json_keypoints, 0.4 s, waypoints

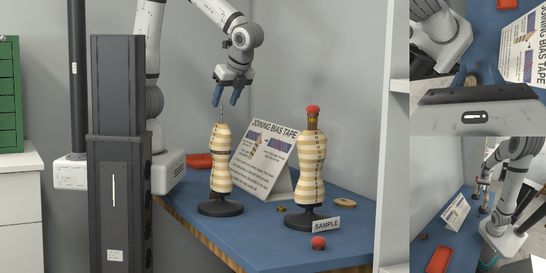R 2 -273 309, 39 35 -85, 67 -74 1, 52. Base. Camera -1707 -551 495, 97 19 -17, 19 -98 1
{"arm": {"points": [-45.8, -314.9, 411.3, -22.5, -246.7, 308.9, 25.7, -299.8, 309.6]}, "base": [0.0, 0.0, 0.000]}

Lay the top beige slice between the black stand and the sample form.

{"arm": {"points": [-131.3, -314.9, 422.1, -96.9, -250.6, 320.3, -58.3, -311.1, 320.4]}, "base": [0.2, 0.0, 0.000]}
